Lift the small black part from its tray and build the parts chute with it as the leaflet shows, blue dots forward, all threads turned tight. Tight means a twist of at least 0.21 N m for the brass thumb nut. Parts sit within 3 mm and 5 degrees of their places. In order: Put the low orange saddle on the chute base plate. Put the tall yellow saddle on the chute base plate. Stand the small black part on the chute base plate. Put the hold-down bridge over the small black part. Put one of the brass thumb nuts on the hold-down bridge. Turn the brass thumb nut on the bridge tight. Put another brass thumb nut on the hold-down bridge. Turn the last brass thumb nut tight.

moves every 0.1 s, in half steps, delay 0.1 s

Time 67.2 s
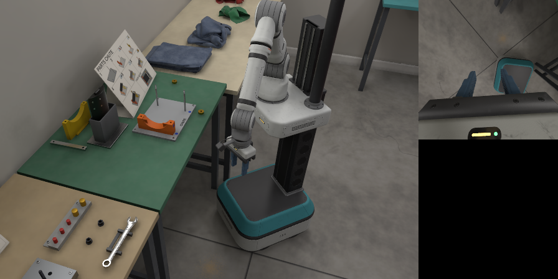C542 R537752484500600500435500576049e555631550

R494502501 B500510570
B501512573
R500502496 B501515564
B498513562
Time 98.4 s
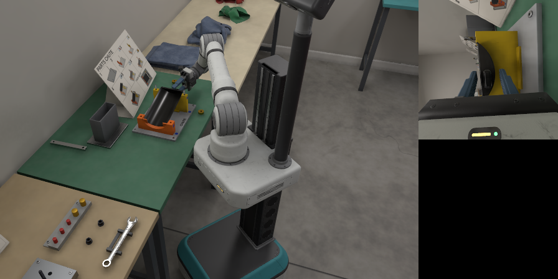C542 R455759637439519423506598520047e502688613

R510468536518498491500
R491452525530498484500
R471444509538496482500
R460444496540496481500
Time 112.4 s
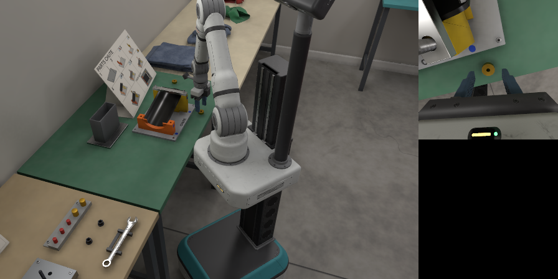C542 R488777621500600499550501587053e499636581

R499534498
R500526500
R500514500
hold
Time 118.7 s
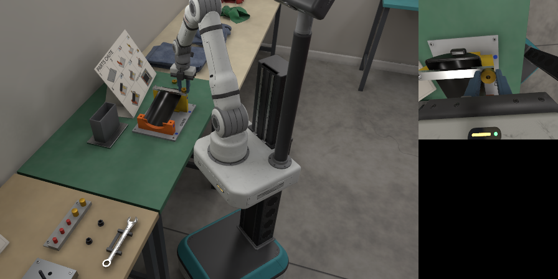C542 R468751622500600499586500449029e495625565

R500502500500624500500
R500502500500626500500
R500502500500626500500
R500502500500624500500
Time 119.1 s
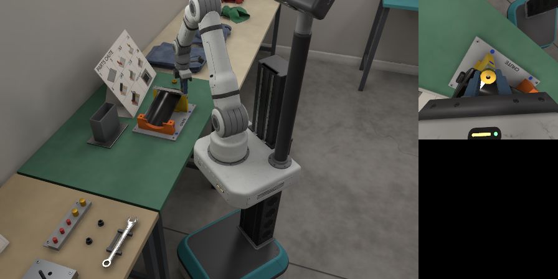C542 R468751622500600499514499401029e495625565

R500504500500616500510
R500504500500574500500
R500504500500530500500
hold
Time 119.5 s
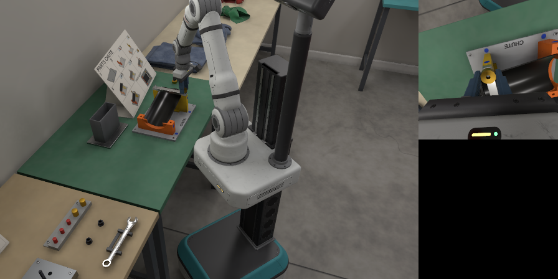C542 R468751622500600500450499413033e495625565

hold
hold
R500498500500492500500
R500498500500450500500
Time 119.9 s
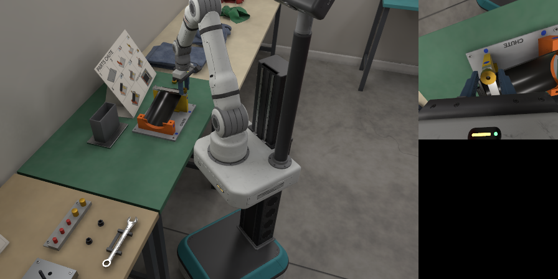C542 R468752622500600500450499413039e495625565

R500498500500404500500
R500500500500382500500
R500500500500378500500
R500500500500378500500
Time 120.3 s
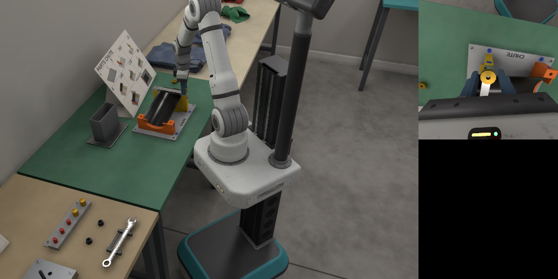C542 R468751622500600500515500401039e495625565

R500498500500376500500
R500498500500376500500
R500500500500378500500
R500500500500378500500
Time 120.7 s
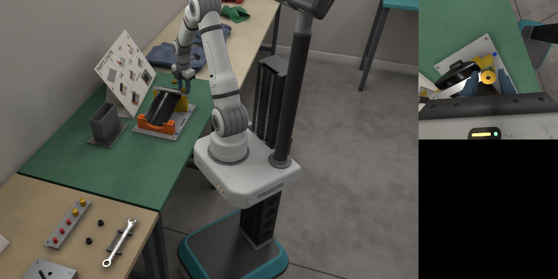C542 R468751622500600500587500451039e495625565

R500500500500376500500
R500498500500376500500
R500498500500378500500
R500500500500378500500
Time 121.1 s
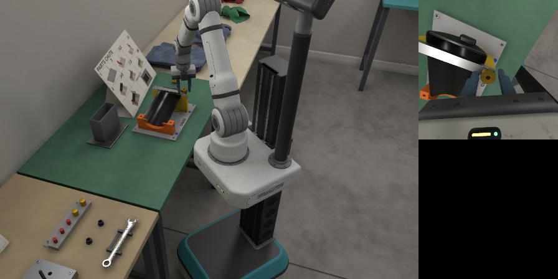C542 R468751622499600499593501537039e495625565

R500500500500376500500
R500500500500376500500
R500498500500378500500
R500500500500378500500
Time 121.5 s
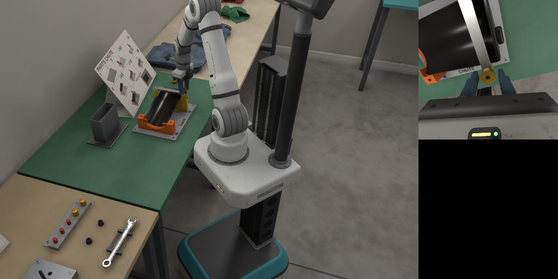C542 R468751622499600499539501592039e495625565

R500500500502376499500
R499500498502376499500
R499498498500378500500
R500498500500378500500
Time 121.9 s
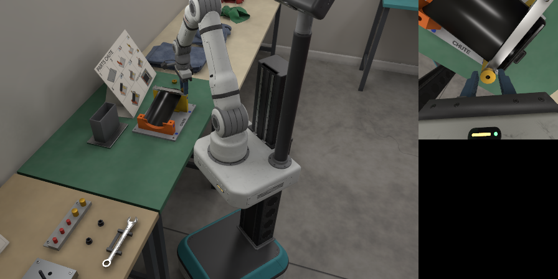C542 R468751622500600499443500582039e495625565

R501500502500378500500
R500500500500376500500
R500500500500384500461
R500498500500426500500
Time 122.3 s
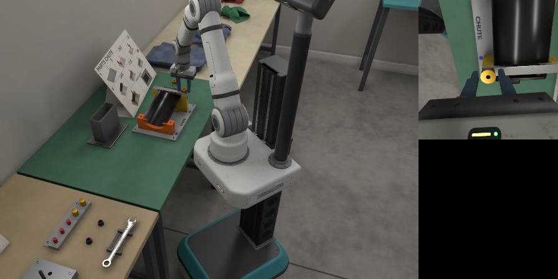C542 R468751622500600499400500507039e495625565

hold
hold
hold
hold
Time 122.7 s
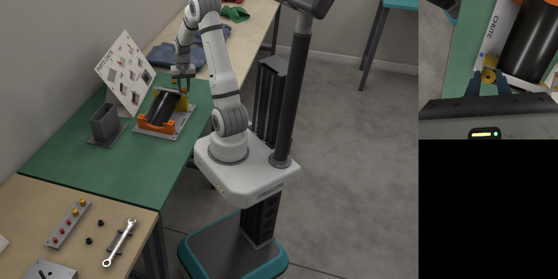C542 R468751622500600499401500485027e495625565

hold
hold
R500500500500550500500
R500500500500600500500
R500500500500620500500
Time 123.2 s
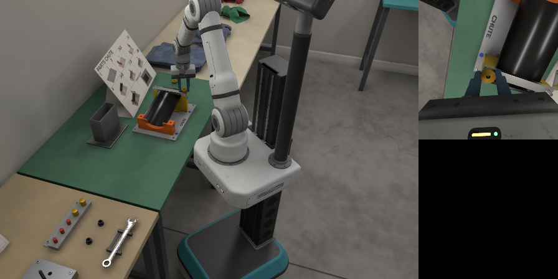C542 R468751622500600499400500498027e495625565

R500500500500622500500
R500500500500624500500
R500500500500624500500
R500500500500622500500
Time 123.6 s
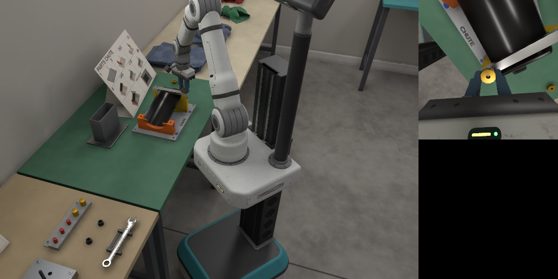C542 R468751622500600499445501583027e495625565

R500500500500622500500
R500500500500624500500
R500500500500624500500
R500500500500622500500
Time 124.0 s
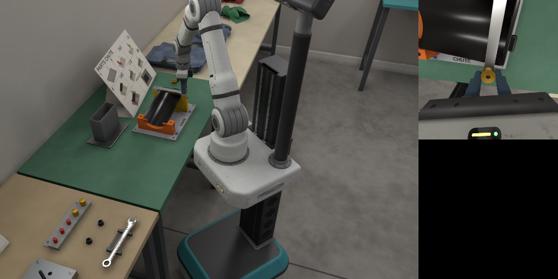C542 R468751622500600499531501595027e495625565

R500500500500622500500
R500500500500624500500
R500500500500624500500
R500500500500624500500
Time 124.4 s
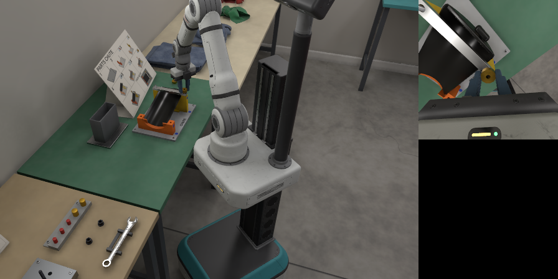C542 R468751622500600499594501535027e495625565

R500500500500622500500
R500500500500622500500
R501500502500624500500
R501500502500624500500
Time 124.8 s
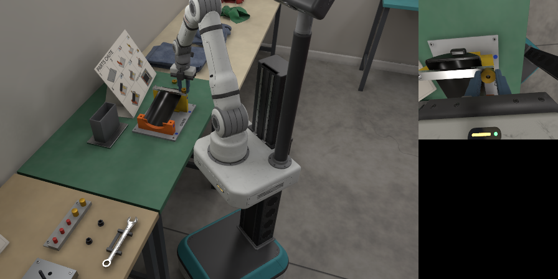C542 R468751622500600499586500449027e495625565

R501500502500624500500
R501500502500622500500
R500500500500622500500
R500500500500624500500
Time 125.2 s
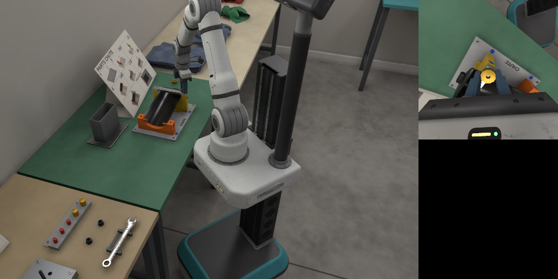C542 R468751622500600500514500401027e495625565

R500500500500616500512
R500500500500574500500
hold
hold
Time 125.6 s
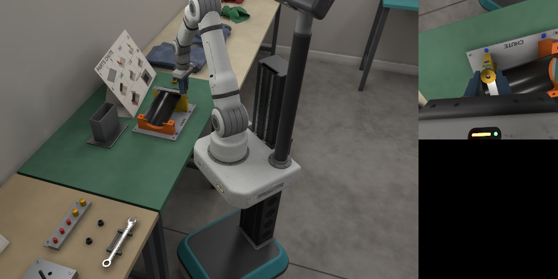C542 R468751622500600500450500414038e495625565

R500500500500492500500
R500500500500450500500
R500500500500404500500
R500500500500382500500
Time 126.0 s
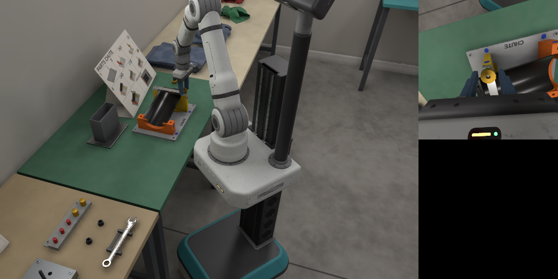C542 R468751622500600500472500404039e495625565

R500500500500378500500
R500500500500376500500
R500500500500376500500
R500500500500378500500
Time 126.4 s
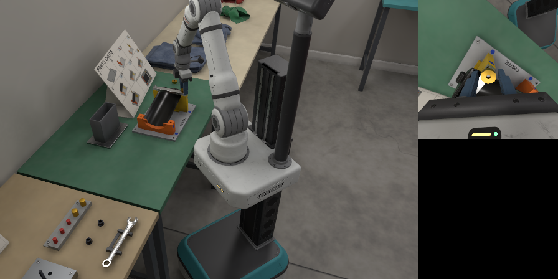C542 R468751622500600500557500418039e495625565

R500500500500378500500
R500500500500376500500
R500500500500376500500
R500500500500378500500
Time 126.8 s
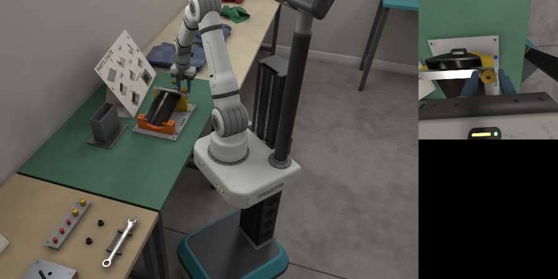C542 R468751622499600500598500482039e495625565

R500498500500378500500
R500498500500376500500
R500500500500376500500
R502500499500378500500
